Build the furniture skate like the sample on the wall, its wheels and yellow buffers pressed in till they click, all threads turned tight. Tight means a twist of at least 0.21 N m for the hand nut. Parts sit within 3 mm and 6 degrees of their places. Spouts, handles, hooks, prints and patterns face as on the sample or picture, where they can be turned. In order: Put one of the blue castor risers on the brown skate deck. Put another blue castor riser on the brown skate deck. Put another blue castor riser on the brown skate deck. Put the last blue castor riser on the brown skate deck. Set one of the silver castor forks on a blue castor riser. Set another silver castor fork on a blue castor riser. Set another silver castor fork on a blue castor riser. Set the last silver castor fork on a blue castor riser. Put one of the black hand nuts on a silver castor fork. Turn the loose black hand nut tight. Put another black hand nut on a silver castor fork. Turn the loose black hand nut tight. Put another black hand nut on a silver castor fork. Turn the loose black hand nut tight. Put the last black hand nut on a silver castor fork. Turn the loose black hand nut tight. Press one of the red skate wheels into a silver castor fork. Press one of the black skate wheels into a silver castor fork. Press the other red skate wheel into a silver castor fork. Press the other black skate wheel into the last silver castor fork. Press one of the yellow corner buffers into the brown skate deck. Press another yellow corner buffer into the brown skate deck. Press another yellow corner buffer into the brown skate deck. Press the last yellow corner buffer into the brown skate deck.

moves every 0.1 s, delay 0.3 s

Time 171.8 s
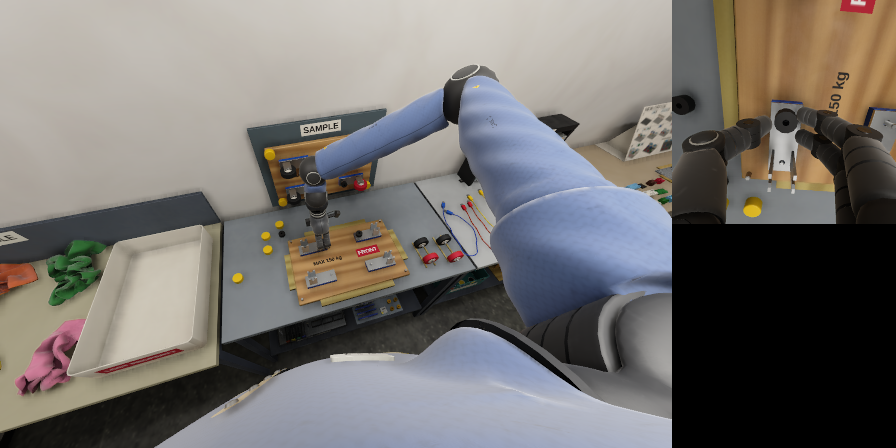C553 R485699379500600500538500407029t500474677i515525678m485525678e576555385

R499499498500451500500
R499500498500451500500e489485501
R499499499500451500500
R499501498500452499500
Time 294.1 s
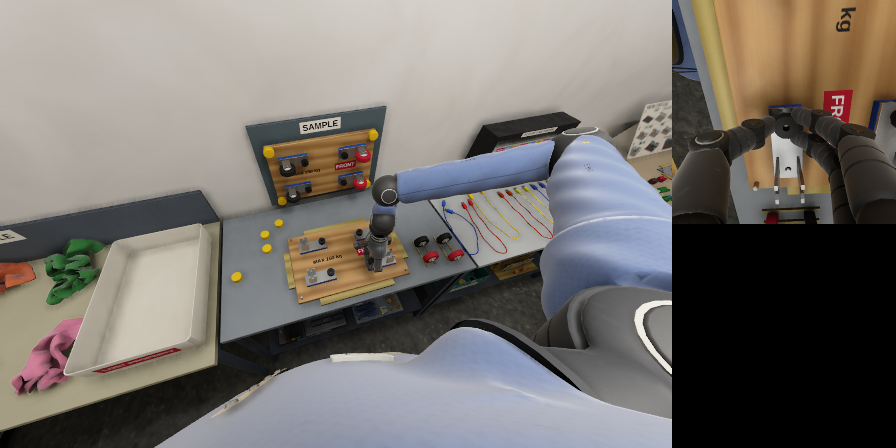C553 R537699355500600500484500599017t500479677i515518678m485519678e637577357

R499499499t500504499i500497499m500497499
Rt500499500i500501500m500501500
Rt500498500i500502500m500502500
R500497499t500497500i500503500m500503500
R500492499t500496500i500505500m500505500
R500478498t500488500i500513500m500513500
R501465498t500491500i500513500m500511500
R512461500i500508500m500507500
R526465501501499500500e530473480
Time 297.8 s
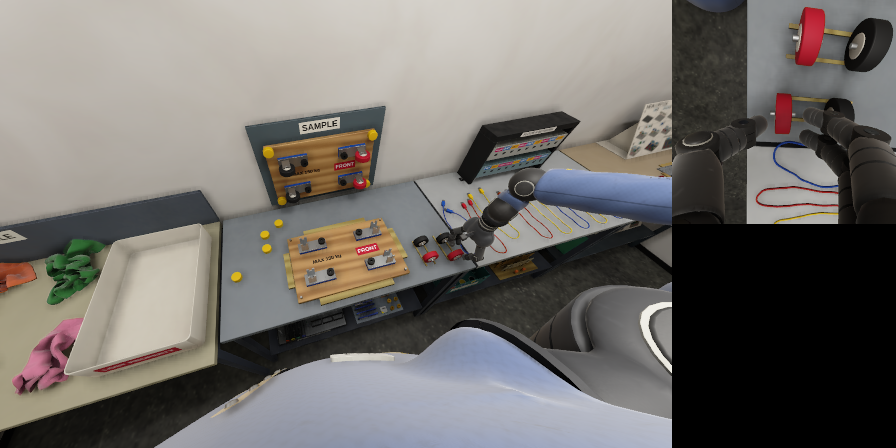C553 R625694365498600507469493595038t500470676i515531678m485530678e689556287

Rt500497501m500502501
hold
hold
hold
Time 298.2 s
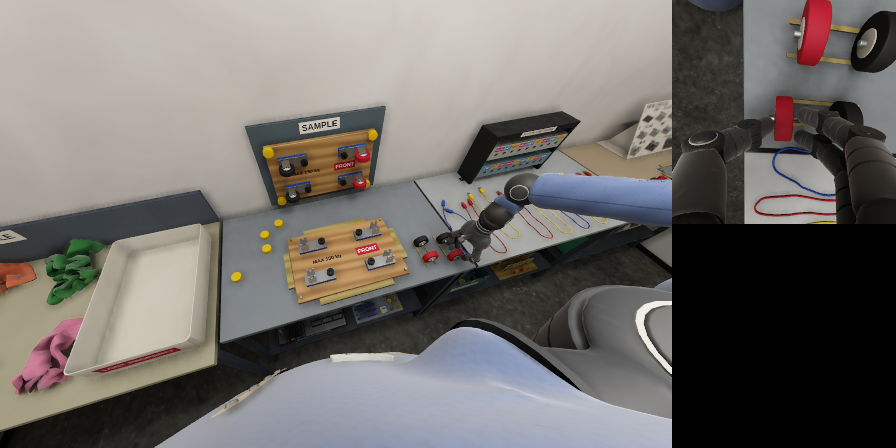C553 R625698365498600506469493595027t500476675i515526677m485524677e688557290

Rt500503500i500497500m500496500
Rt500504500m500495500
Rt500504500i500496500m500495500
Rt500504500i500496500m500495500
Rt500504500m500495500
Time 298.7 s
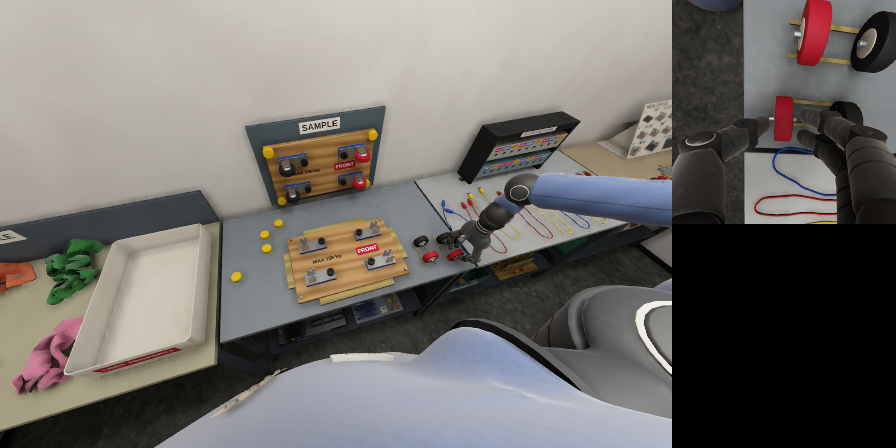C553 R625698365498600507469493595032t500472676i515527678m485526678e689557289

Rt500504500i500496500m500495500
Rt500504500m500495500
Rt500499501i500496501m500499500
Rt500499500i500496501
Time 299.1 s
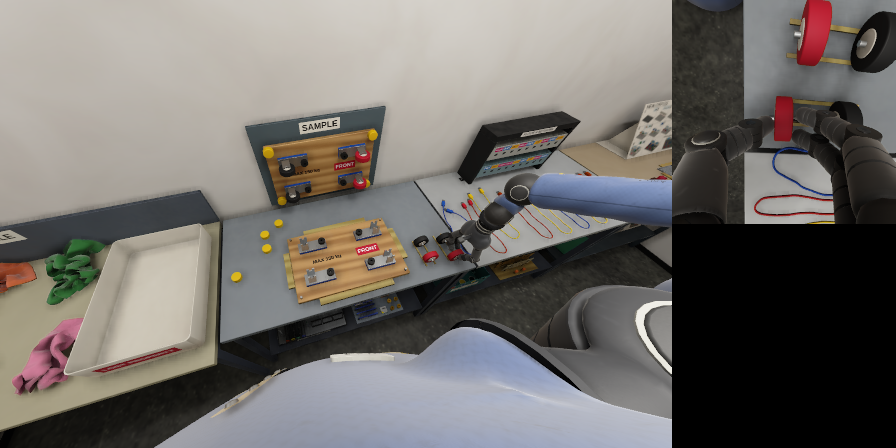C553 R625698365498600507469493595022t500477676i515523677m485521678e689557290

Ri500500501
Rt500517494i500491496m500487496
Rt500532485i500479490m500476490
Rt500541477i500470485m500467484
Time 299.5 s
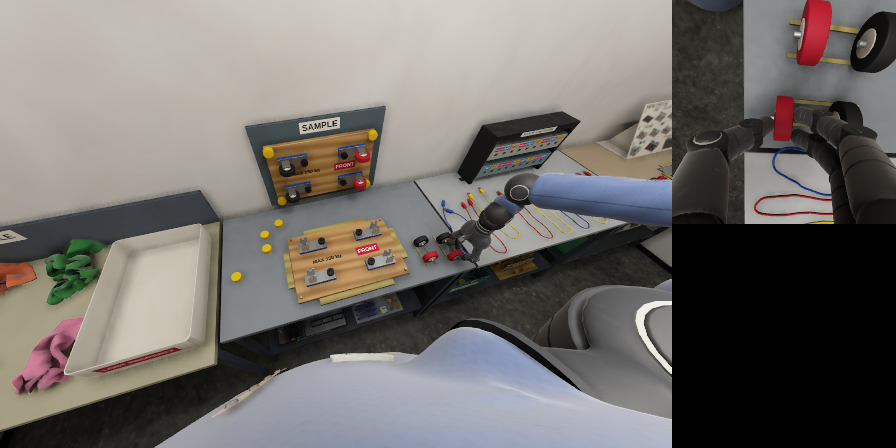C553 R625698365498600507469493595020t500477677i515520679m485519678e689557289

Ri500470485
R499497499i500469485m500467483
R498491500
R497483500
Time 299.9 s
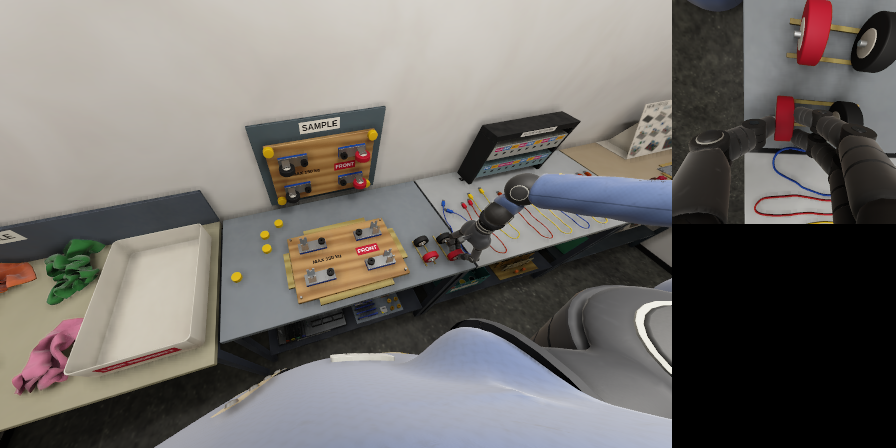C553 R625698365498600507469493595015t500481676i515519678m485518678e688557289

R491474502
R484468505
R471467510
R461471515499501500500
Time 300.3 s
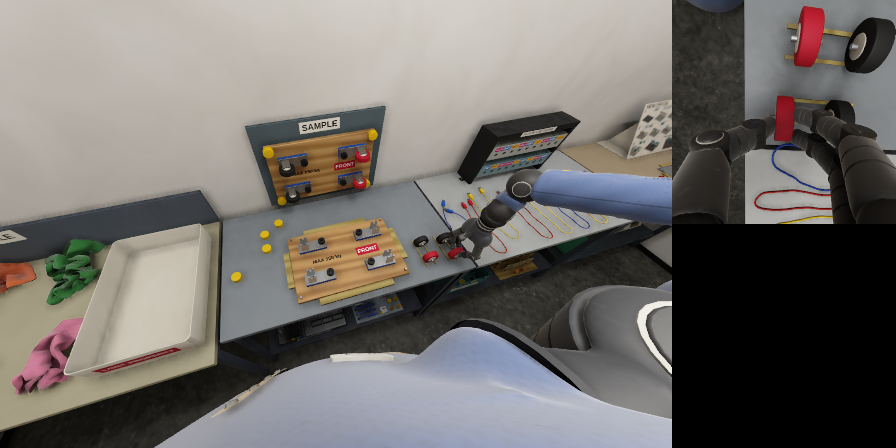C553 R624694365498600507469493595015t500481676i515519678m485518678e689556288

R453478519e485501541
R450484521500501500500e481500546
R448488520e477501548
R448491519e475502548
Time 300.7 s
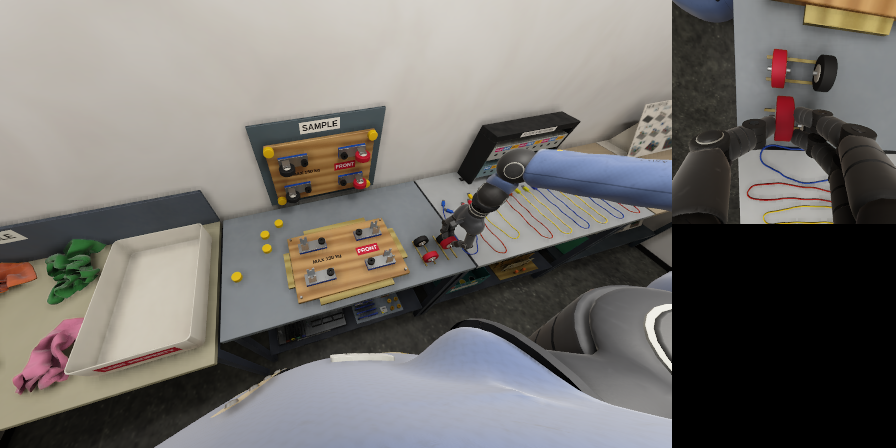C553 R611681371498600507469493595015t500481676i515519678m485518678e687556295

R448492519500501500500
R449493520
R448492520
R448493520
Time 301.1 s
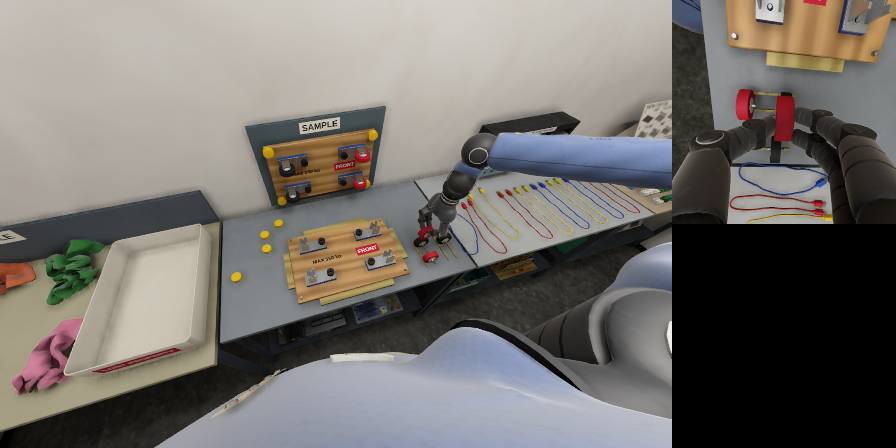C553 R589677380498600507470493595015t500481676i515519678m485518678e677556316

R448493520501501501500e464501541
R448494519e463500539
R450495519500501500500e461501538
R454498517500501500500e463504533
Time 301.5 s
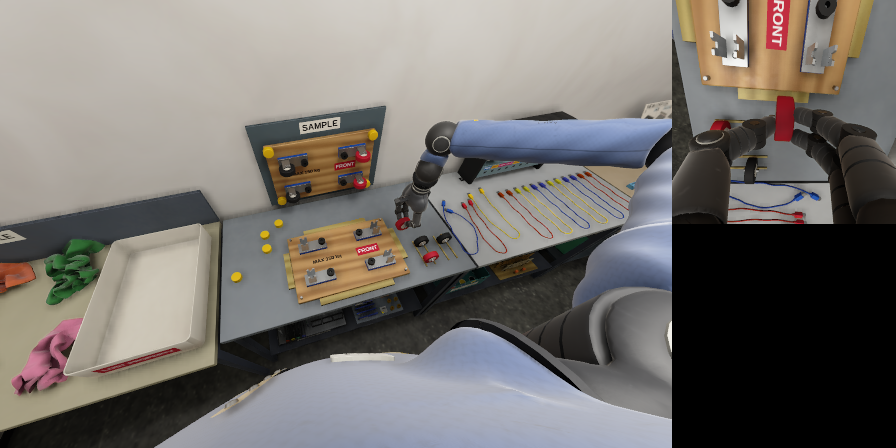C553 R567675389498600506471493596015t500481676i515519677m485518678e663557336

R466502512e472504523
R479505507
R491503502
hold
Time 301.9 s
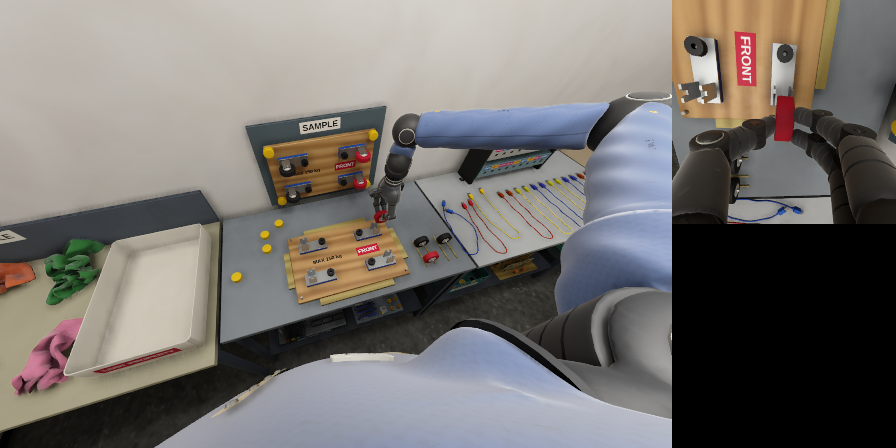C553 R547674397498600506473493596015t500481676i515519677m485518678e646557353

hold
R499498499
hold
hold
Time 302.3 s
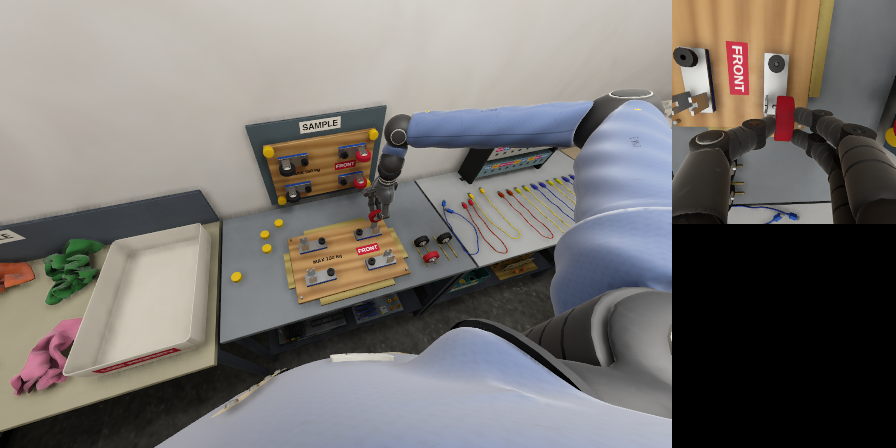C553 R543675399498600507473493596015t500481676i515519677m485518678e641558357

R500499495500499500500
R501499492500498499500t500537479i500469484m500466483
R502499492499498499500
R501499493
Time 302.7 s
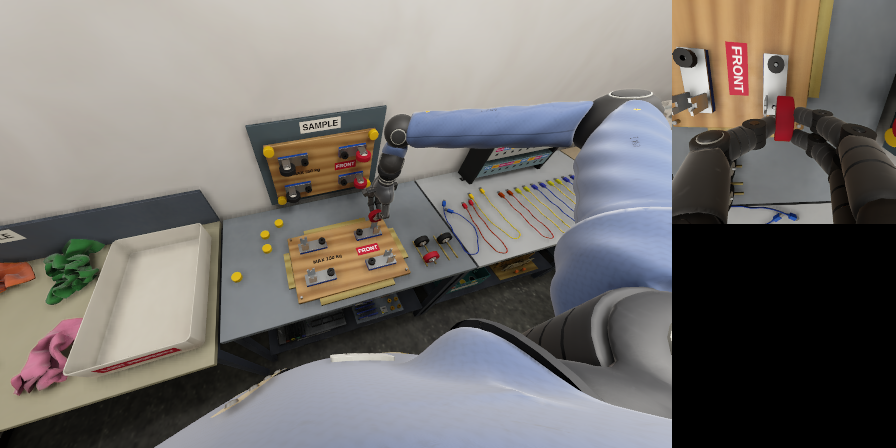C553 R543675399498600507473493596015t500481676i515519678m485518678e641558357

R500500496
R499502498
R499506499
R499511499
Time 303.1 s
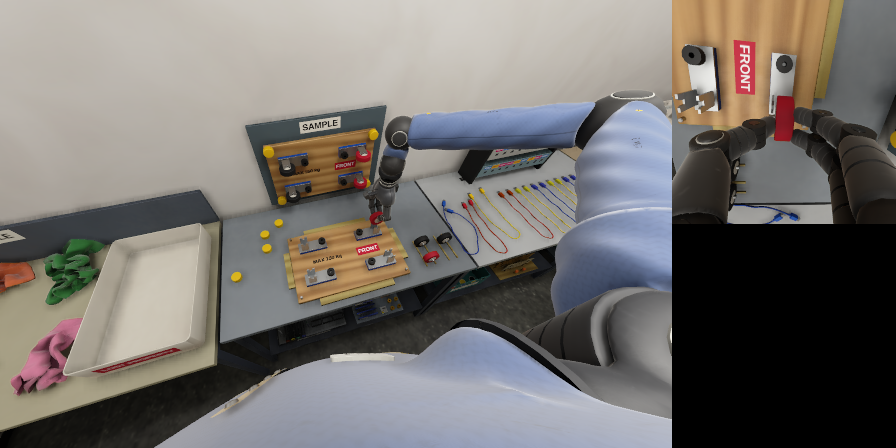C553 R544676396498600506471494595015t500481676i515519677m485518678e642558357

R499513499
R499514499
R500512498
R500510498
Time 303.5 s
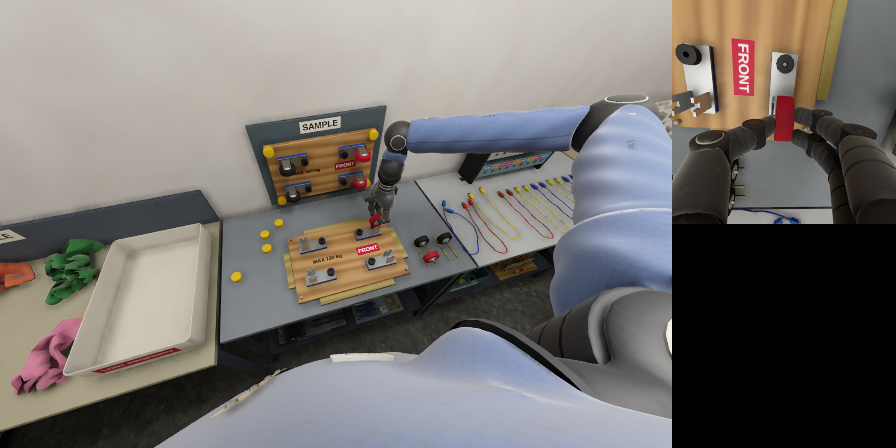C553 R544680396499600506470494595015t500481676i515519677m485518678e641560357

R499507499
R499506499
R499505499
R499506499
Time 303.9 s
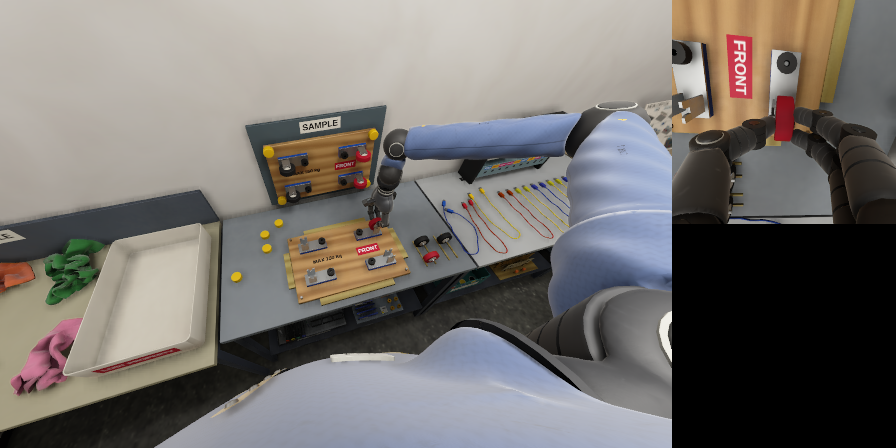C553 R544686396499600505471494595015t500481676i515519677m485518678e641563357

R500507499
R500510499e499503500
R500513499t500538478i500470486m500467484
R499515499
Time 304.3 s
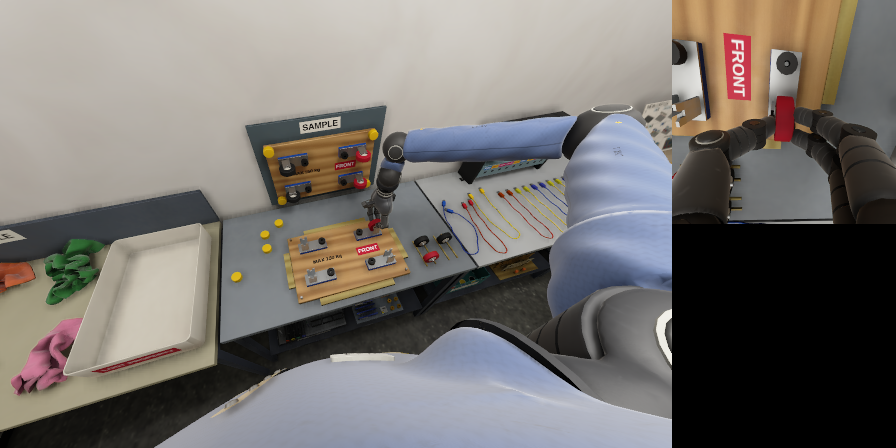C553 R544688396499600506470494595015t500481675i515519677m485518678e640565358

R500515499
R500514499
R500509499
R500504499
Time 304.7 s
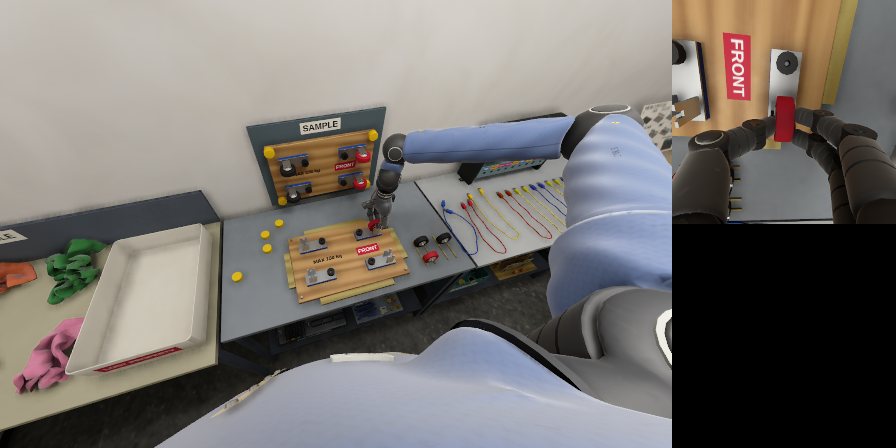C552 R544689397498600506470494595014t500482675i515519677m485518677e640565359

R499499499
R499496499500500500500
R499495498
hold
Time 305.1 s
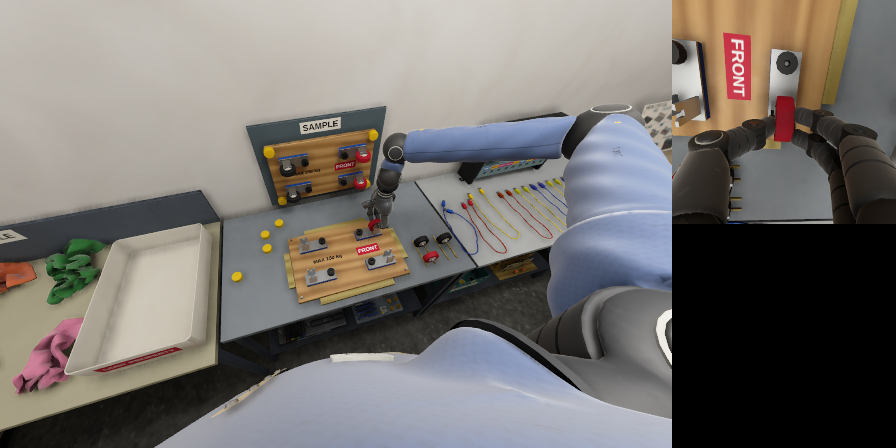C553 R544688397498600506470494595014t500481675i515519677m485518678e640565358

hold
R499497499t500520491i500484494m500483493
Rt500500499i500499500m500499500
Rt500499500i500501500m500501500
R499497499t500498500i500503500m500502500
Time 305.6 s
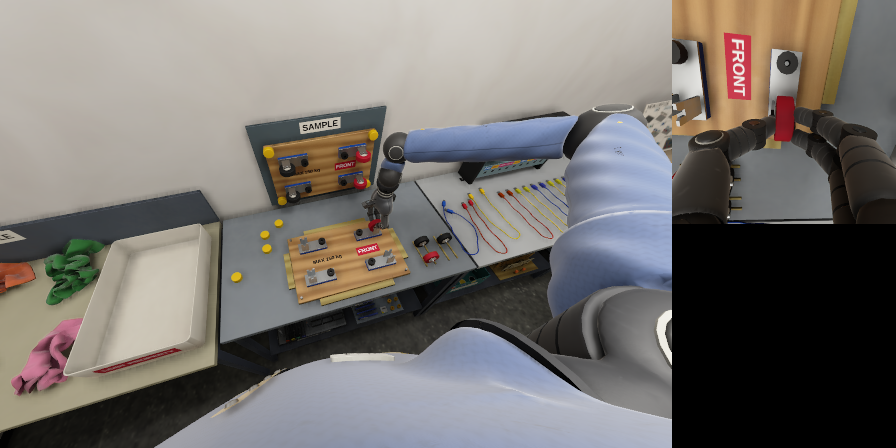C553 R544688396498600506470494595015t500481675i515519677m485518678e640565357

R499495498t500498500i500503500m500503500
R501492498t500492500i500508500m500510500
R509484497t500488500i500510500m500512499
R520477496t500491501m500510500
R534484494t500495501m500505500e529488477
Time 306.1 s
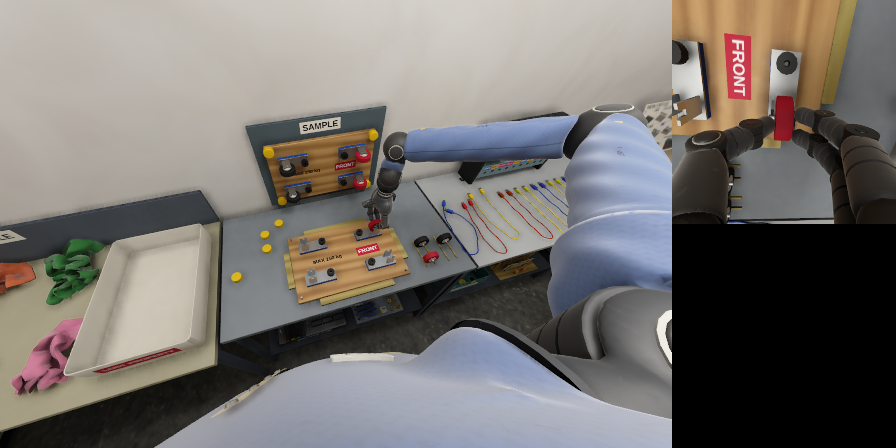C553 R544687396498600506470494595021t500478676i515522678m485521678e640564357

R547496492
R552503491
R553505491
R552505492
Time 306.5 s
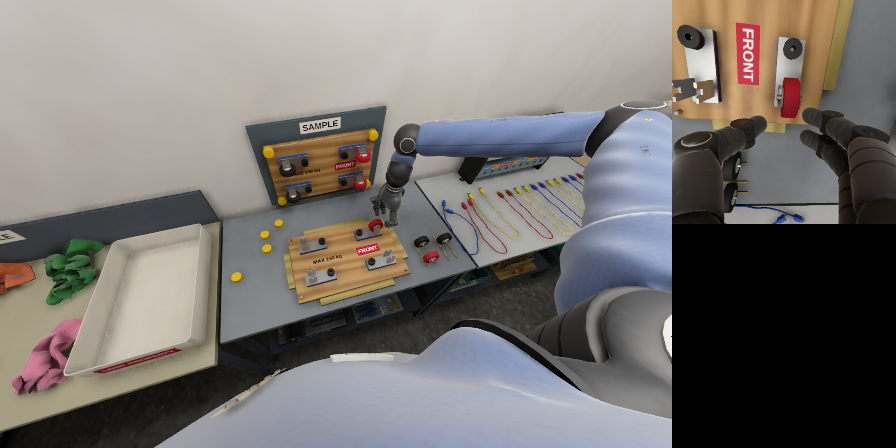C553 R553680395498600506470494595042t500467676i515531678m485532678e649560351

R552505492501501500500e532496461
R552505492
R552504491
R552504491
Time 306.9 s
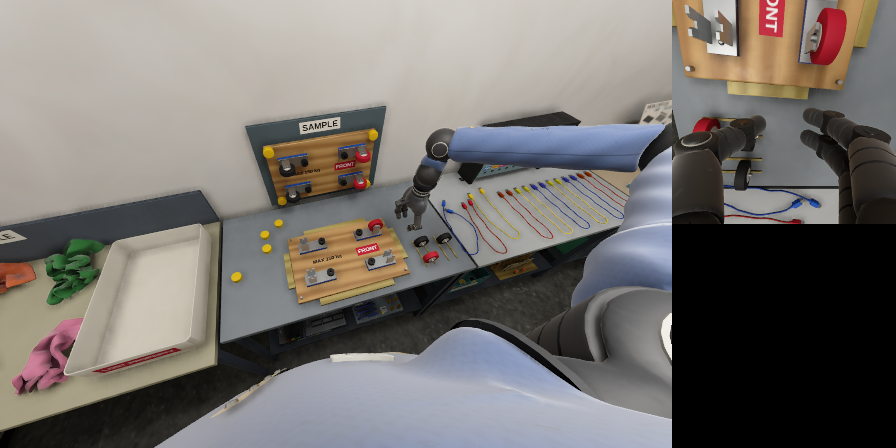C553 R576683392498600506470494595043t500467677i515532678m485532678e664560335

R552505491
R550506492
R545508493
R531510494
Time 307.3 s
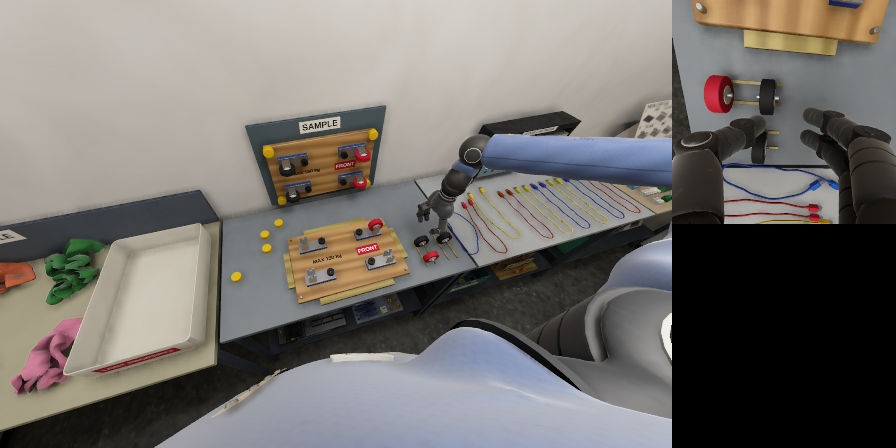C553 R599685389498600506471493595043t500467677i515532678m485532678e676558318

R517511496e503497494
R505506498e500498500
R500500500
hold
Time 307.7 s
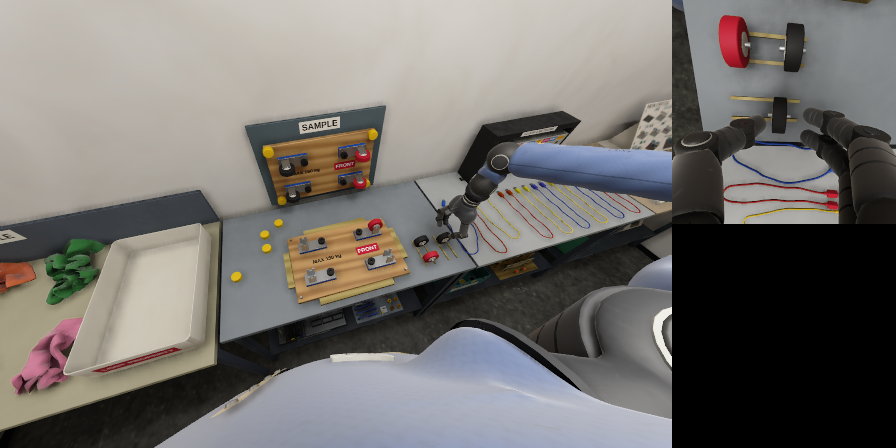C553 R617689386498600506471493595043t500467677i515532678m485532678e682558305

hold
hold
hold
hold
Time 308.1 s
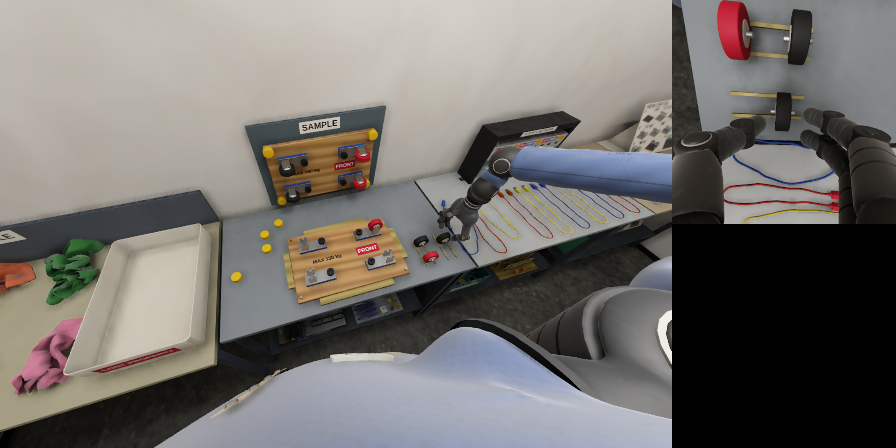C553 R619691386498600506471493595043t500467677i515532678m485532678e683557305

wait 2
R498505500501501500500t500504499i500498500m500497499
R498512500501502500500t500516495i500488497m500487497
R499515500t500504499i500497499m500496499
R499513500t500516495i500487497m500487497
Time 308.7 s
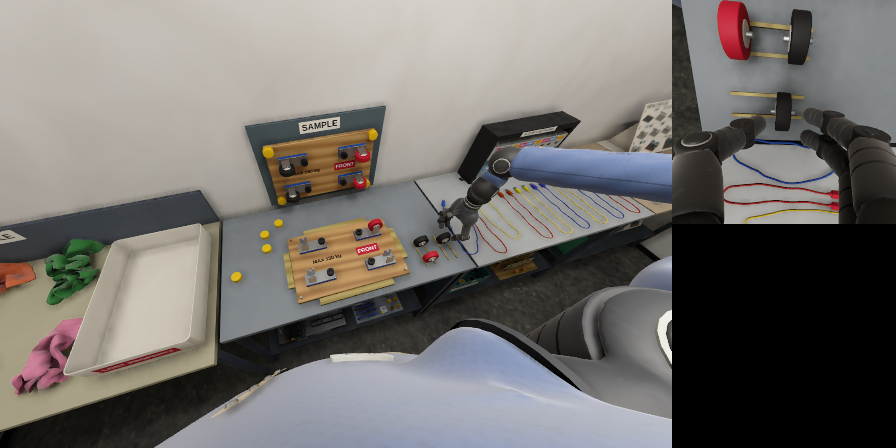C553 R619691386498600507471493595043t500467677i515532678m485532678e682557305

R500507498t500494503i500503502m500504502
hold
Rt500489503i500507502m500507502
Rt500495501i500503501
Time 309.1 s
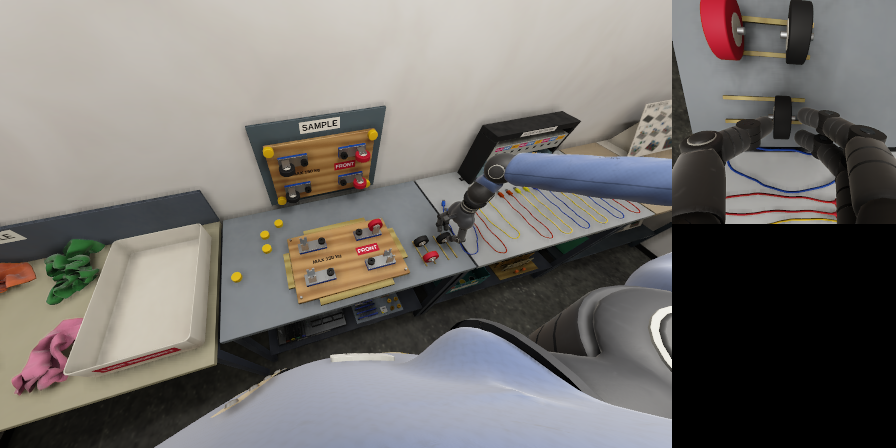C553 R619697386498600507473493596026t500476674i515525676m485524676e681559307

Rt500504500i500496500m500496500
Rt500505500
Rt500505500i500495500m500495500
Rt500505500i500495500m500495500
